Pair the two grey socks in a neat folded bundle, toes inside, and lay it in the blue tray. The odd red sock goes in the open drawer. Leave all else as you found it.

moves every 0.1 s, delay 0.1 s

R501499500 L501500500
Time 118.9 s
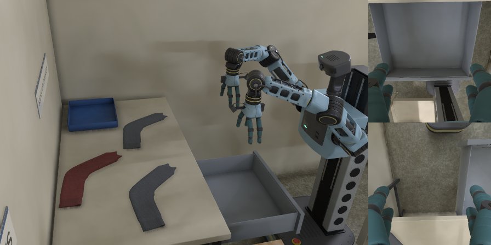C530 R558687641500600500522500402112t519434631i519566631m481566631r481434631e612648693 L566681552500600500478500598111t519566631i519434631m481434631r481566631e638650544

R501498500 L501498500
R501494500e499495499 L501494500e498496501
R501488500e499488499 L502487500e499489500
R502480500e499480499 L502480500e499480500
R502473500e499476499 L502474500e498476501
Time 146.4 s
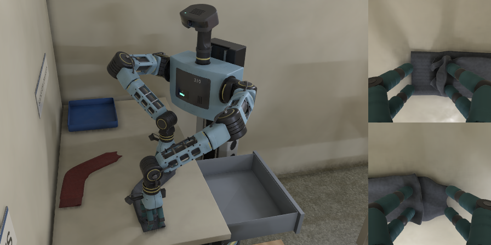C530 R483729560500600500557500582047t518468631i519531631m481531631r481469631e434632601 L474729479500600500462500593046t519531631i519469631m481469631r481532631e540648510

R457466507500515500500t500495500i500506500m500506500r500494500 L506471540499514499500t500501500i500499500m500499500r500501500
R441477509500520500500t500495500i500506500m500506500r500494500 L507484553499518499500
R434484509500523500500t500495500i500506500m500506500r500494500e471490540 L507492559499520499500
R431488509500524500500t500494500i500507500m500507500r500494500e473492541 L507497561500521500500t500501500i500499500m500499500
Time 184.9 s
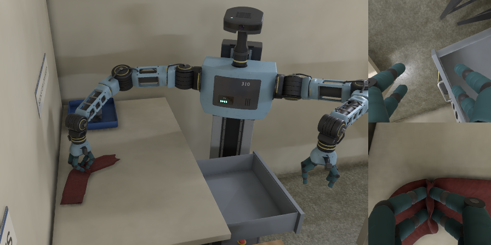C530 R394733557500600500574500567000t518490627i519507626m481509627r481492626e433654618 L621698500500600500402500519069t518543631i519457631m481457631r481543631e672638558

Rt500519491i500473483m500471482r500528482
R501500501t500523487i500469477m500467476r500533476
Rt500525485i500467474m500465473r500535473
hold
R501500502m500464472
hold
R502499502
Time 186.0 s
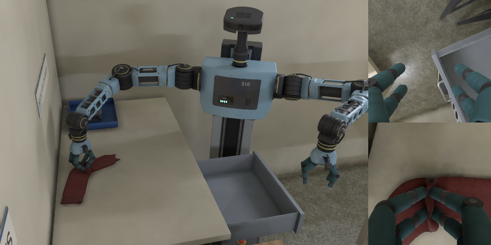C530 R395730557500600500574500567000t518490628i519506627m481508628r481491627e433653620 L621698500500600500402500519069t518543631i519457631m481457631r481543631e672638558

R514444500
R518438500
R524437501
R531439501
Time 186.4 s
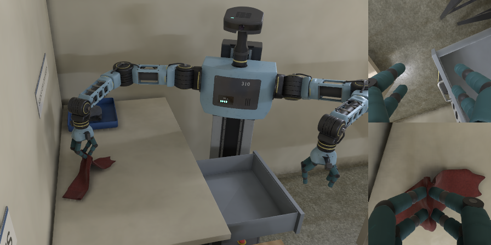C530 R400710557499600500574501567000t518490628i519506627m481508628r481491627e433651626 L622698501500600500402500519069t518543631i519457631m481457631r481543631e672638558

R538442502
R544445502
R549448502
R552450502
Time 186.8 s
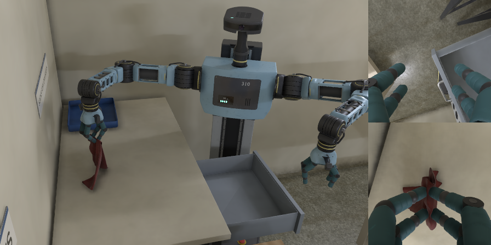C530 R411694557499600500574501567000t518490628i519506627m481508628r481491627e433651630 L622698501500600500402500519069t518543631i519457631m481457631r481543631e672638558

R548455502
R533470502
R518485502
hold
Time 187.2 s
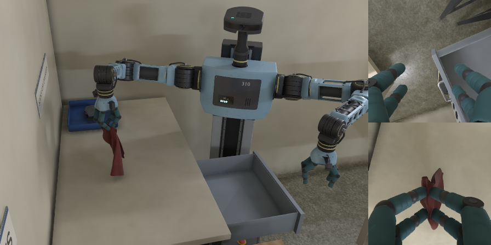C530 R425680558499600500574501567000t518490628i519506627m481508628r481491627e433650630 L622698501500600500402500519069t518543631i519457631m481457631r481543631e672638558

hold
hold
hold
hold
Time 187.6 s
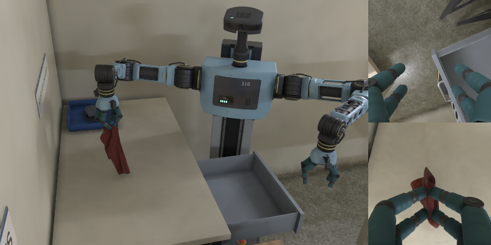C530 R426680558500600500574500567000t518490628i519506627m481508628r481491627e433649630 L622698501500600500402500519069t518543631i519457631m481457631r481543631e672638558

R503499500500498500500
R513499499500490500500
R524499497500480500500
R534499496500473500500
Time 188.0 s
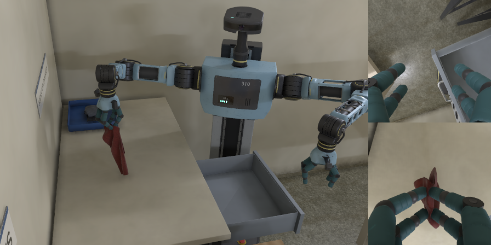C530 R428680557500600500570500571000t519490628i519506627m481508628r481491627e433649630 L622698501500600500402500519069t518543631i519457631m481457631r481543631e672638558

R537499496500470500500
R539499496500469499500
R538499496500468499500
R538499496500468499500
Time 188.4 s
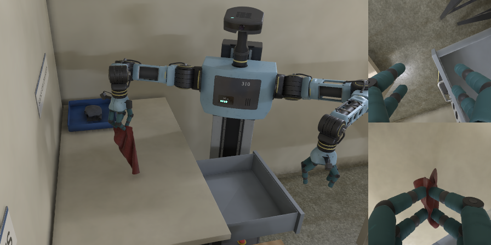C530 R440680556500600500542500591000t519490628i519506627m481508628r481491627e433649628 L622698501500600500402500519069t518543631i519457631m481457631r481543631e672638558

R538499496500469499500
R538499497500469499500
R538499496500469499500
R538500496500469500500
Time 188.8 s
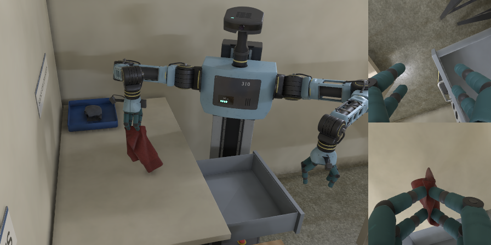C530 R452680554500600500508500600000t519490628i519506627m481508628r481491627e433648625 L622698501500600500402500519069t518543631i519457631m481457631r481543631e672638558

R539500496500469500500
R540500497500469499500
R541499497500468499500
R542499497500468499500
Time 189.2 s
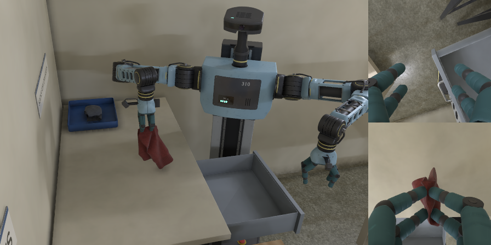C530 R465680553500600500472500596000t519490628i519506627m481508628r481491627e433647619 L622698500500600500402500519069t518543631i519457631m481457631r481543631e672638558

R545499497499469499500e503491474
R548499498499469499500i500467474
R552499499500469499500
R558499501500469500500
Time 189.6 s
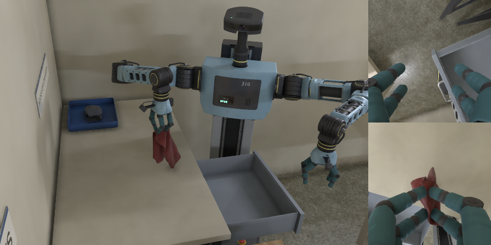C530 R480679551500600500440500580000t519490628i519506627m481508628r481491627e433645610 L622698500500600500402500519069t518543631i519457631m481457631r481543631e672638558

R563500502500470500500
R568500504500472499500
R571499506500475499500
R572499508500481499500e532484444
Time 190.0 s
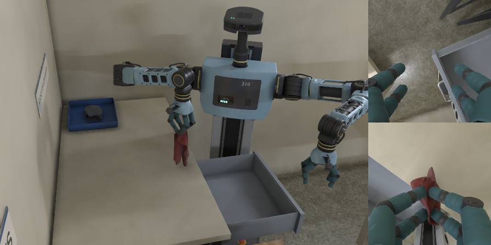C530 R501679552499600500417499555000t519490628i519506627m481508628r481491627e438641595 L622698500500600500402500519069t518543631i519457631m481457631r481543631e672638558

R572499510500486499500e539482445
R572500512
R571502514
R570507515
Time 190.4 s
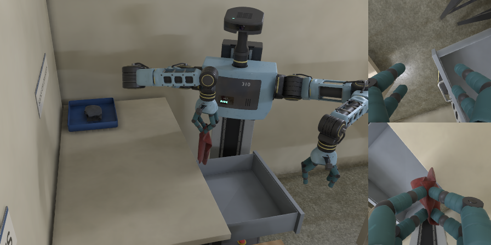C530 R525679555499600500409499541000t519490628i519506627m481508628r481491627e450635576 L622698500500600500402500519069t518543631i519457631m481457631r481543631e672638558

R568515515
R562528514
R554541512
R540553510
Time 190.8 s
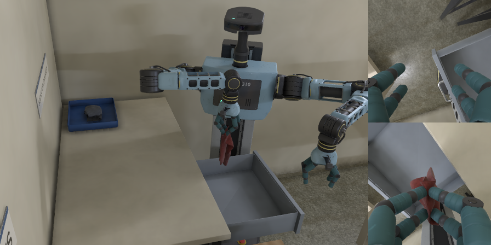C530 R549687560499600501409499541000t519490628i519506627m481508628r481491627e473633559 L622698500500600500402500519069t518543631i519457631m481457631r481543631e672638558

R527562507
R515568504
R507571502e514528491
R502572501499500499500e510530493
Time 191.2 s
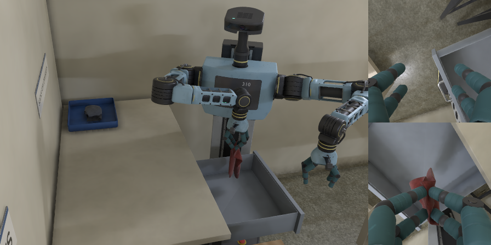C530 R556706562499600501409499541000t519490628i519506627m481508628r481491627e480639555 L622698500500600500402500519069t518543631i519457631m481457631r481543631e672638558

R500572501
R499570501
R498567501
R498562500
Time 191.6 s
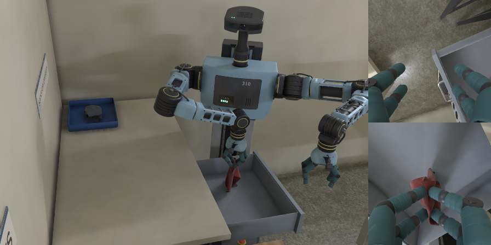C530 R557729562499600501409499541000t519490628i519506627m481508628r481491627e484650553 L622698500500600500402500519069t518543631i519457631m481457631r481543631e672637558

R498558500
R498555500
R499550501
R499535501
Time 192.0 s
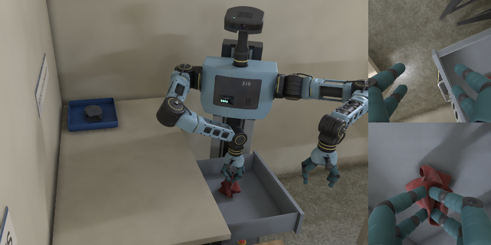C530 R556748562500600501409499541000t519490628i519506627m481508628r481491627e487660553 L622698500500600500402500519069t518543631i519457631m481457631r481543631e672637558

R499519501
hold
hold
hold
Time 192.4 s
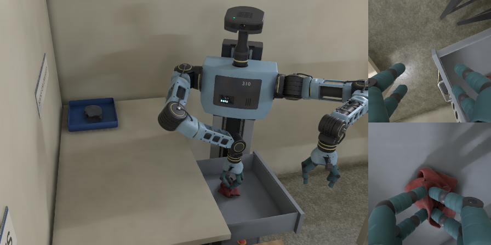C530 R556755562500600500409500541000t519490628i519506627m481508628r481491627e489666554 L622698500500600500402500519069t518543631i519457631m481457631r481543631e672637558

hold
hold
hold
R498499501
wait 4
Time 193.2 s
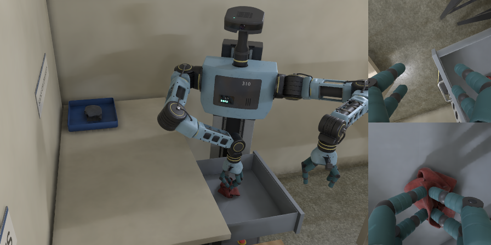C530 R556755562500600500409500541000t519490628i519506627m481508628r481491627e488665554 L622698500500600500402500519069t518543631i519457631m481457631r481543631e672637558

Rt499522487i500470478m500468476r500532477
Rt499510496i500486492m500484491r500517491
R499499500t499484503i500517504m500516503r500485503
R499495500t500488503i500516504m500514503r500487503
R499476501t500474503i500532504m500529503r500472503
R500455501t500493501i500512502m500511502r500489502
R500438502t500487500i500515501m500515501r500485501
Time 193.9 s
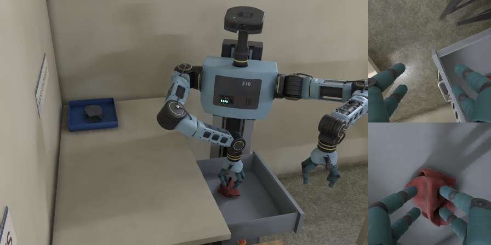C530 R556751561500600500409500541040t519471631i519527631m481527631r481474631e488664553 L622698500500600500402500519069t518543631i519457631m481457631r481543631e672637558

R499432501t500496500i500505500m500505500r500494500e489460498
R499429501t500484500i500516500m500516500r500483500
R499429501t500496500i500505500m500505500r500495500
R500428502t500487500i500514500m500514500r500486500
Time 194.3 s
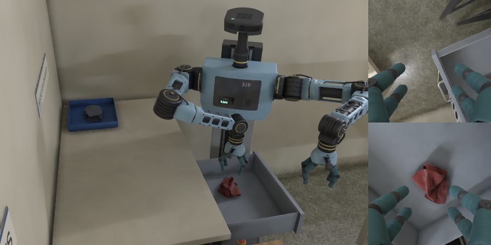C530 R556729561500600499409501541063t519460632i519539631m481539632r481461631e484652553 L622698500500600500402500519069t518543631i519457631m481457631r481543631e672638558

R499432502t500479500i500522500m500522500r500478500
R499451502t500479500i500525499m500525499r500475499
R499473502t500484499i500518499m500518499r500482499
hold
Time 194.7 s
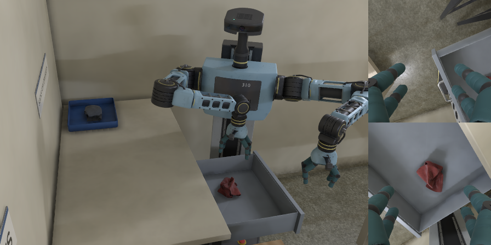C530 R556709561500600499409500541106t519439632i519560632m481561632r481439632e481642555 L622698501500600500402500519069t518543631i519457631m481457631r481543631e672639558

Rr500497500
hold
hold
hold
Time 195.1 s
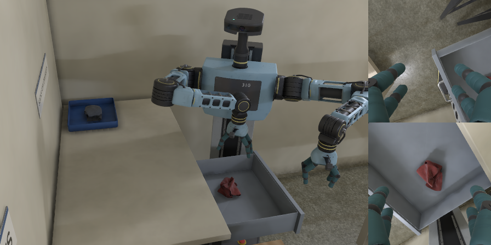C530 R556708562500600500409500541112t519434631i519566631m481566631r481434631e481641555 L622698500500600500402500519069t518543631i519457631m481457631r481543631e672639558

hold
hold
hold
hold
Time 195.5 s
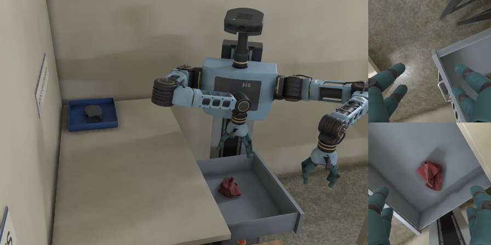C530 R556708562500600500409500541112t519434631i519566631m481566631r481434631e481641555 L622698500500600500402500519069t518543631i519457631m481457631r481543631e672639558

hold
hold
hold
hold
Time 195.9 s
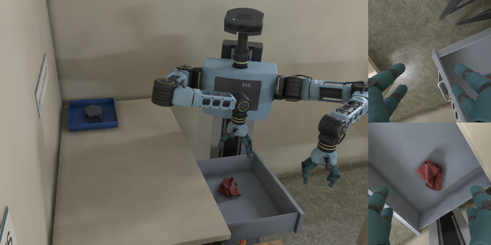C530 R556708562500600500409500541112t519434631i519566631m481566631r481434631e481641555 L622698500500600500402500519069t518543631i519457631m481457631r481543631e672639558

done
